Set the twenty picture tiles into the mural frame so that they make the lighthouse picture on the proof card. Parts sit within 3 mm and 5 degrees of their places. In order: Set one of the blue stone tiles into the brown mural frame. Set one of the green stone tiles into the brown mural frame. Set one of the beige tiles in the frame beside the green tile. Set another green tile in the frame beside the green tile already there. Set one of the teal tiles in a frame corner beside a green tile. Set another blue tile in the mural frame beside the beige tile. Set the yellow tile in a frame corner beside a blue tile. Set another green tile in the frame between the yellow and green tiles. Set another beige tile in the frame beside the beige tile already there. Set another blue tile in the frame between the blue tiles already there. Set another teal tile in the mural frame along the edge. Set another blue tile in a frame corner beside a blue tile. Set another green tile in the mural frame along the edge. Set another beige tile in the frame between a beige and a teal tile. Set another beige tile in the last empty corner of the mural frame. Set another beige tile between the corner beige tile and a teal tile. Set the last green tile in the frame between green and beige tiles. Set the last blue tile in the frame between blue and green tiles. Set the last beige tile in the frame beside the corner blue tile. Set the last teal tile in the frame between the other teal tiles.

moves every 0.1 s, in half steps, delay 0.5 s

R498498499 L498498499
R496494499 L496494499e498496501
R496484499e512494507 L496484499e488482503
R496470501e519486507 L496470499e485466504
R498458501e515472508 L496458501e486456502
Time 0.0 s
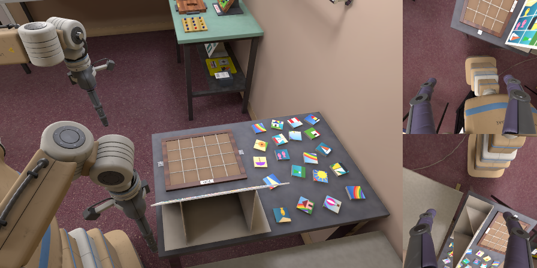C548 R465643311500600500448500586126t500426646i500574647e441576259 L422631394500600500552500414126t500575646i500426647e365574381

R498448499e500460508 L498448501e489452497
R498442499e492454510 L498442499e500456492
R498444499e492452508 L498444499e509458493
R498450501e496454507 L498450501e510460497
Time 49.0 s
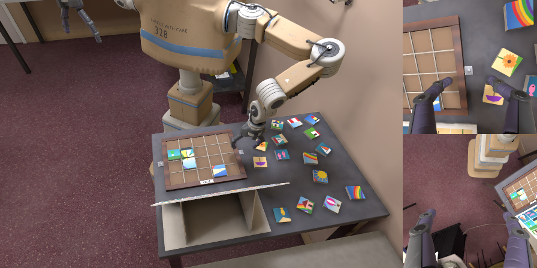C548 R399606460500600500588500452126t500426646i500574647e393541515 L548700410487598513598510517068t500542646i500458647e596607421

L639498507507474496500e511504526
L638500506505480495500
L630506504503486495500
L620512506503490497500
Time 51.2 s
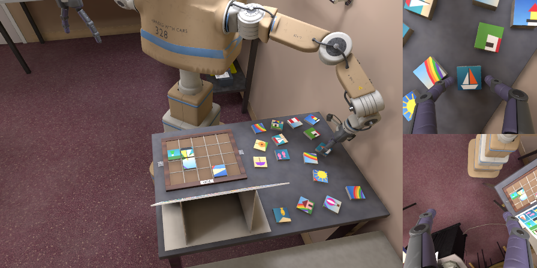C548 R399606460500600500588500452126t500426646i500574647e393541515 L630708413484597518573500568053t500534646i500465647e608609435

L499490502t500487497i500517496
L499478502
L488470503500508500500
L466464503500520500500
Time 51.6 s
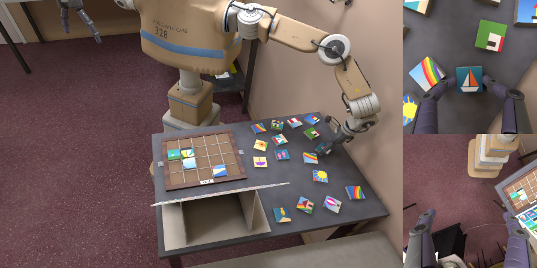C548 R399606460500600500588500452126t500426646i500574647e393541515 L630710413484597518573500568047t500531646i500468647e608609435

L438462507500538500500
L407464509500560500500
L382470510502578499500
L365482508502588499500
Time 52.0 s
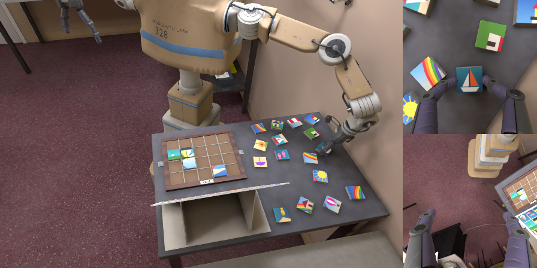C548 R399606460500600500588500452126t500426646i500574647e394541515 L630708413484597518573500568045t500531646i500469646e608608435

L355492509502594499500
L352496512502596501500
L352498514501596502500
L355498515501594502500
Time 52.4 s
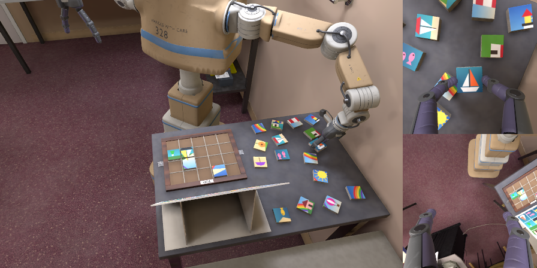C548 R399606460500600500588500452126t500426646i500574647e393541515 L618702414490597521589500546045t500531646i500469647e612604442

L353498516501594502500e404510394
L356498513502592501500e374492387
L356494511500594500500e341474390
L355496515500596500500e315464408
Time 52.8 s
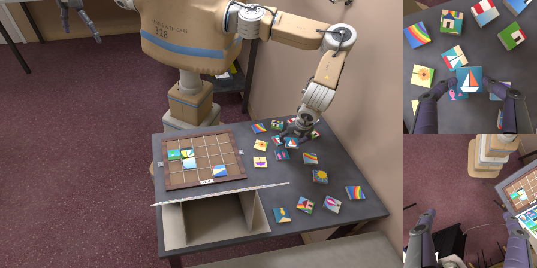C548 R399606460500600500588500452126t500426646i500574647e394541515 L589700415507597523598498481045t500531646i500469647e609605436

L361496515500594500500e309466440
L359496514500596500500e307474470
L357496515501596502500e320478495
L357496515501596502500e339488517
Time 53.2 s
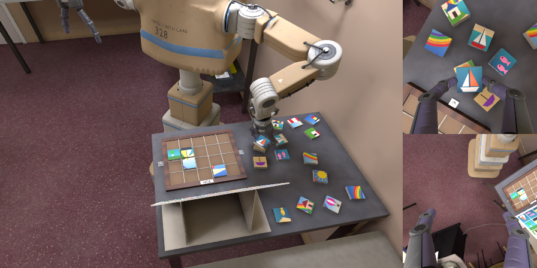C548 R399606460500600500588500452126t500426646i500574647e393541515 L559700416520597513563498423045t500531646i500469647e590607415

L359496514499594502500e363494529
L361500513499594502500e383498536
L364502512499592502500
L375506512501588502500
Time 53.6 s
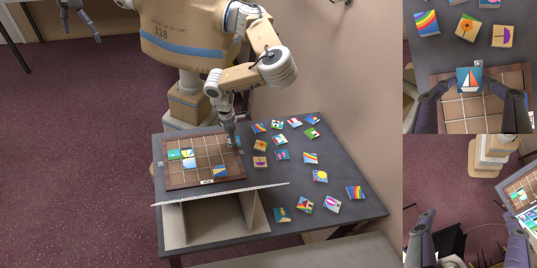C548 R399606460500600500588500452126t500426646i500574647e393541515 L530700418525597497499497400045t500531646i500469647e549601401

L391508509501576502500
L410510506499562502500
L437510505499544504500
L464508504501528504500
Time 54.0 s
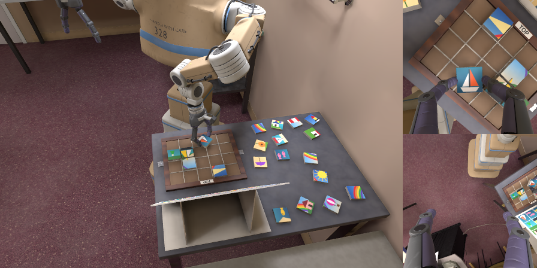C548 R399606460500600500588500452126t500426646i500574647e394541515 L500700419517597482435497424045t500531646i500469647e519599406

L484504500501514502500
hold
hold
hold
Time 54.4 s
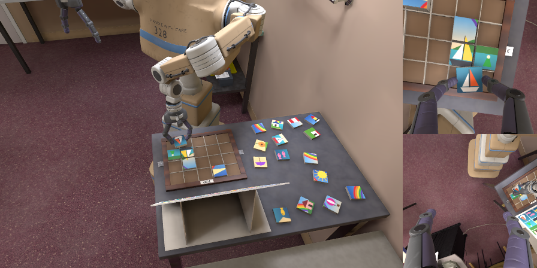C548 R399606460500600500588500452126t500426646i500574647e393541515 L475702421505597476404497470045t500531646i500469647e504600414

L502504501501502502500
L501510502500506500500
L501512502
L501510502
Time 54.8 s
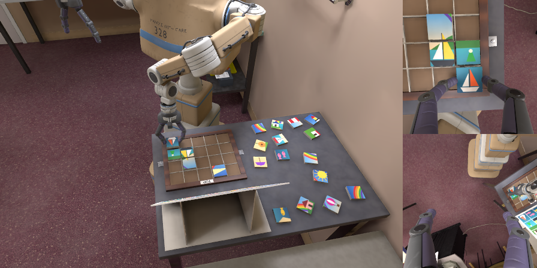C548 R399606460500600500588500452126t500426646i500574647e393541515 L470704421500597476401496484045t500531646i500469647e502601415

L502506501
L502502501
hold
hold
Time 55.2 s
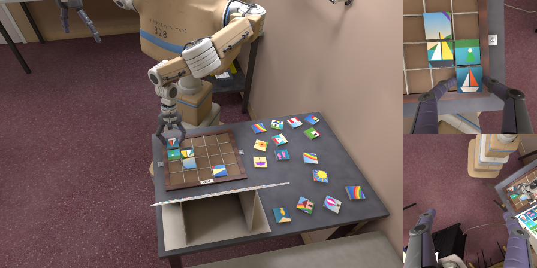C548 R399606460500600500588500452126t500426646i500574647e393541515 L470705421500597476401496486045t500531646i500469647e503602415

hold
L502498501500498500500
L505496503500494500500
hold
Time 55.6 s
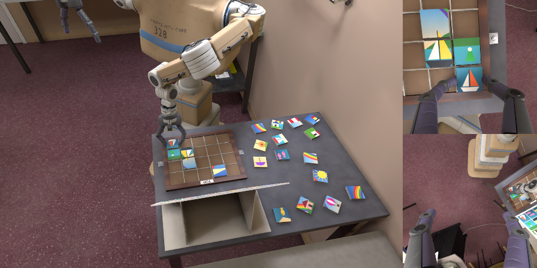C548 R399606460500600500588500452126t500426646i500574647e393541515 L470707421500597476401496486045t500531646i500469647e502603415

L503498503
hold
hold
hold
hold
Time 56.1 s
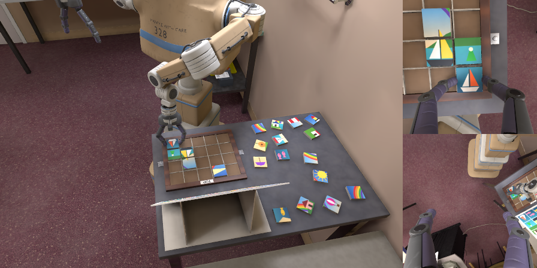C548 R399606460500600500588500452126t500426646i500574647e393541515 L470707421501597476401497484045t500531646i500469647e502604415

hold
L502500501t500494499i500509499
L502498501t500499500i500501500
L502490501t500502500i500498500
L506482500t500504500i500496500
L522474496501492502500t500511500i500490500
L543470492502484501500
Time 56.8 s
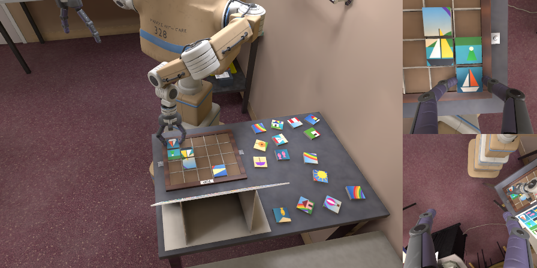C548 R399606460500600500588500452126t500426646i500574647e393541515 L470707421501597476401497484045t500531646i500469647e502604415

L575472488505472503500
L601476483507460502500t500502500
L625486478507452502500i500499500
L634494476506448500500
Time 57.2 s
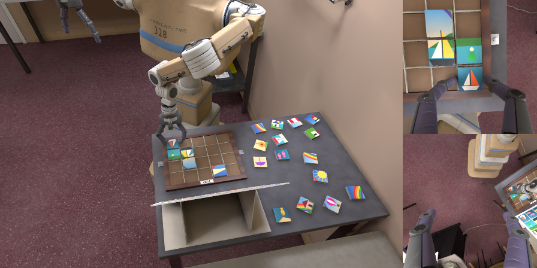C548 R399606460500600500588500452126t500426646i500574647e393541515 L471705421500597476402496483051t500534646i500466647e502603415

L638496474506446500500
L643496475506446498500
L639498476505446496500
L637498477505446496500
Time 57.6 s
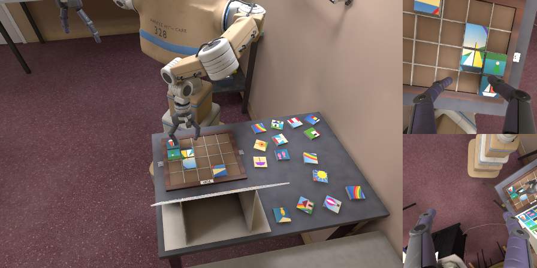C548 R399606460500600500588500452126t500426646i500574647e393541515 L487700418503598480408495461068t500543646i500458647e515599408

L636494475503446495500
L637492477500446494500e642508542
L638490474500446494500e638510557
L640490474500446494500e624510567
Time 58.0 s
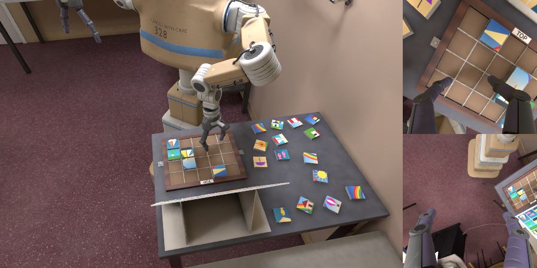C548 R399606460500600500588500452126t500426646i500574647e393541515 L517700413509599487430497428068t500542646i500458647e542598401

L630490477500450492500e597506567
L617492480497454490500
L598494486497462490500
L575494488498470492500
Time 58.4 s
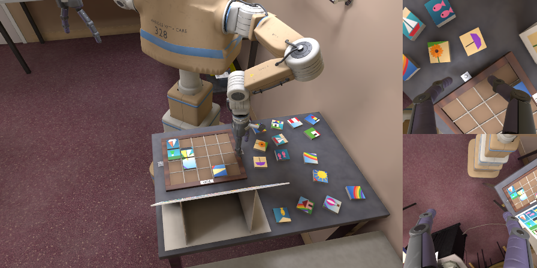C548 R399606460500600500588500452126t500426646i500574647e393541515 L546699408516599494464500407068t500542646i500458647e574599406

L551496490498480494500
L529496494497490497500
L512496499
L502496501499498498500
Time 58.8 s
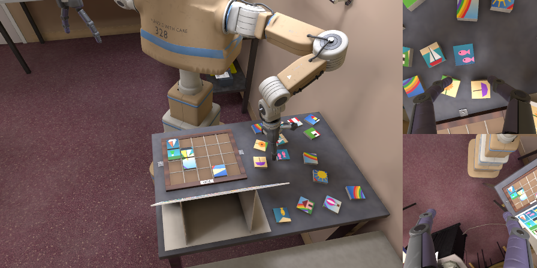C548 R399606460500600500588500452126t500426646i500574647e393541515 L573698404521598501499501400068t500542646i500458647e597601421

hold
hold
hold
hold
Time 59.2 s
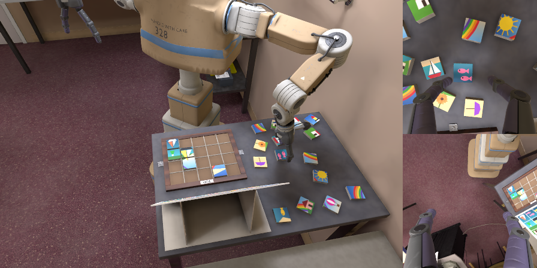C548 R399606460500600500588500452126t500426646i500574647e393541515 L583698402523597503511500401068t500542646i500458647e602603427

hold
L497496503
hold
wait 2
B500504496
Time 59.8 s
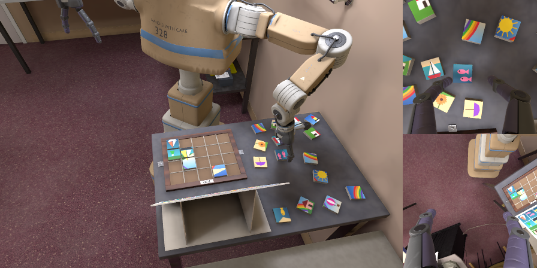C548 R399606460500600500588500452126t500426646i500574647e393541515 L583698402524597503512500401068t500542646i500458647e602603426

B502516484
B504531469
B505539460
B504537463
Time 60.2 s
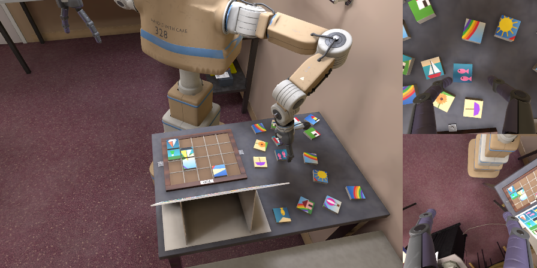C548 R399606460500600500588500452126t500426646i500574647e393541515 L583698402524597503512500401068t500542646i500458647e602603426

B503525475
hold
L491488511
hold
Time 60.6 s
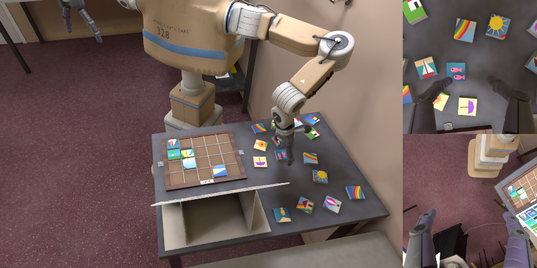C548 R401606461501600500586499448126t500426646i500574647e399541515 L582697394524597501507500400068t500542646i500458647e603603417

hold
hold
hold
hold
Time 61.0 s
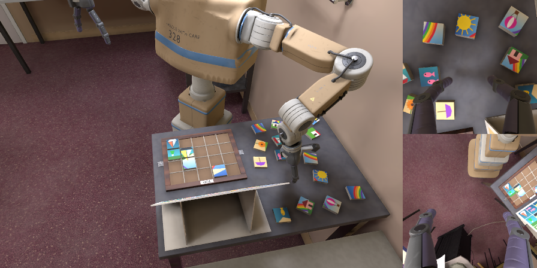C548 R408606460500600500581500442126t500426646i500574647e408541517 L583698380524597500500501400068t500542646i500458647e604603402

hold
hold
hold
L514498490
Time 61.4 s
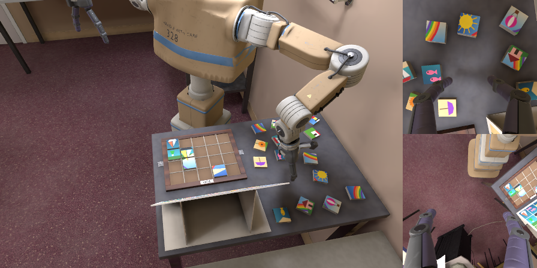C548 R407606460500600500582500442126t500426646i500574647e408541516 L582698381524597500500500400068t500542646i500458647e604603403

L531498477
L553500460
L575504448
L596506442
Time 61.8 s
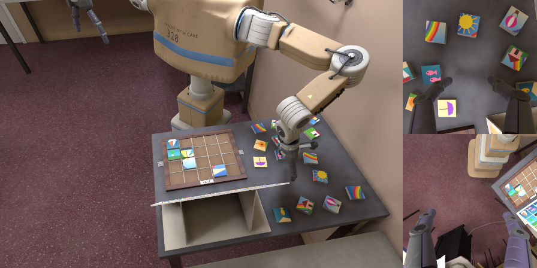C548 R407606461500600500581500442126t500426646i500574647e408541516 L582697381524597500500500400068t500542646i500458647e604603403

L612508446
L619504457
L624500470
L620502484
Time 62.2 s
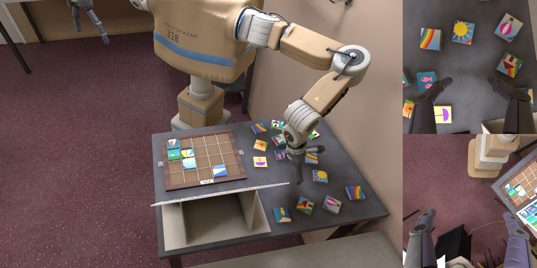C548 R407606460500600500581500442126t500426646i500574647e408541516 L588698376524597501500501400068t500542646i500458647e606604405

L610508495
L591514500
L569518504
L545516506
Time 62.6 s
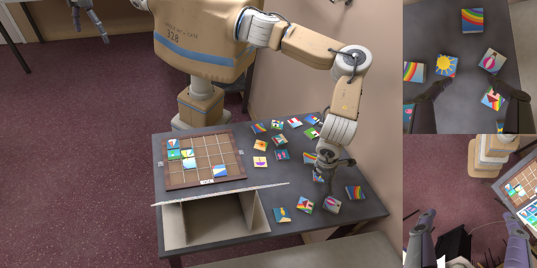C548 R407606460500600500581500442126t500426646i500574647e408541516 L611700364523597501500501400068t500542646i500458647e609605407

L529510507
hold
hold
L499496504
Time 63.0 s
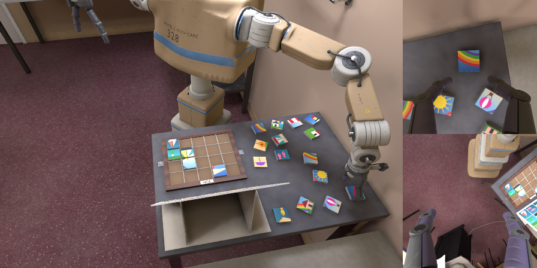C548 R407606461500600500581500442126t500426646i500574647e408541516 L634703362523597501500501400068t500542646i500458647e609606407

hold
L499498504t500494500i500506500
L501512502t500488500i500512500
L501526502499502498500t500488500
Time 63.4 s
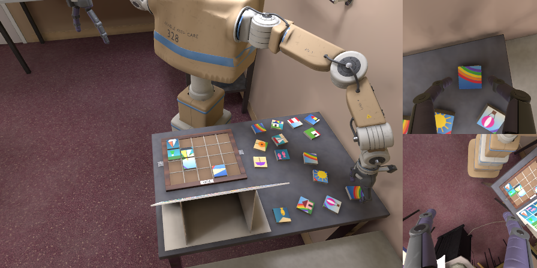C548 R407606460500600500581500442126t500426646i500574647e408541516 L641706363524597500500500400068t500542646i500458647e607608406

L501520502t500488500i500512500
Lt500498499i500503499
Lt500495499i500509498
Lt500491497i500516496
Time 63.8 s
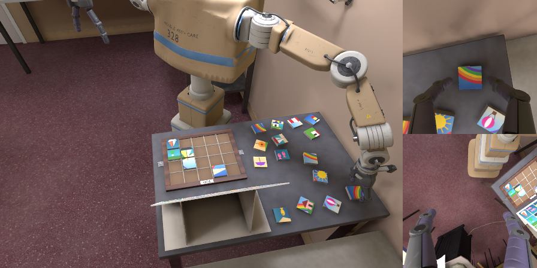C548 R407606460500600500581500442126t500426646i500574647e408541516 L641706363524597500500500400063t500540646i500460647e607608406

Lt500488497i500518495
L499494504i500517496
L499484504t500488497i500518496
L495472504498498501500
L479464506498486501500
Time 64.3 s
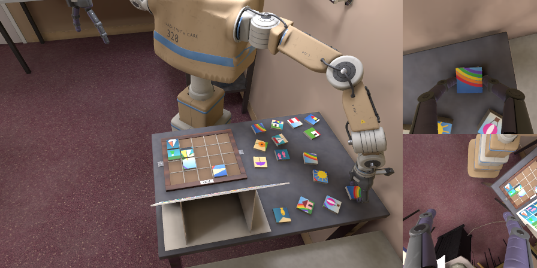C548 R407606460500600500581500442126t500426646i500574647e408541516 L641710362525597500499500400047t500531646i500468647e605609404

L457462510500474500500
L428464511500456500500
L402466514501440502500
L384478517502432501500
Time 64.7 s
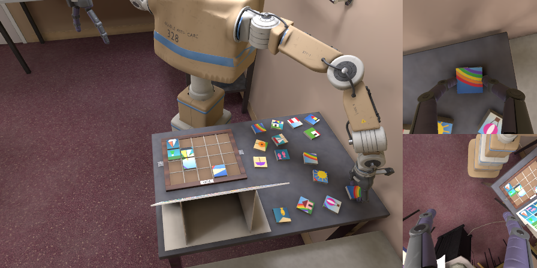C548 R407606460500600500581500442126t500426646i500574647e408541516 L642709363525597500499500400045t500531646i500469646e606609405

L368488520502426499500
L365494521502426499500e456506462
L363496523501428502500
L363498523501434502500
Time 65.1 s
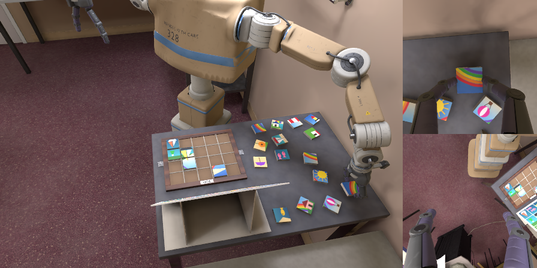C548 R407606461500600500581500442126t500426646i500574647e408541516 L633702363524597503517499402045t500531646i500469646e608606407

L363498523501438502500e453498463
L361498524502442501500e444492463
L363498523502446501500e442494464
L365498523501452502500e443498468
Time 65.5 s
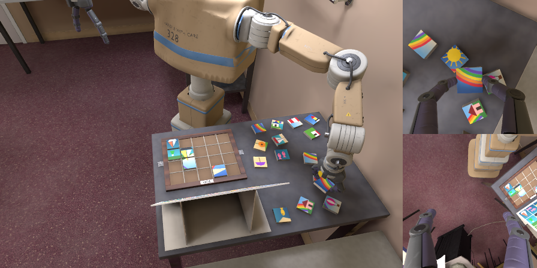C548 R407606460500600500582500442126t500426646i500574647e408541516 L607700366520597515563499422045t500531646i500469646e603606401

L363498523501456504500e440500469
L363496523501460504500e434500470
L363498523501464502500e423502469
L365498523501470502500e418504473
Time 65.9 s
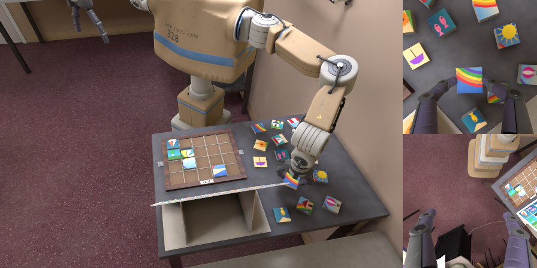C548 R407606460500600500581500442126t500426646i500574647e408541516 L579700370512597521591499457045t500531646i500469646e594605395

L363498523501474502500
L365498523501478502500
L369498521501482502500
L373502522501486502500
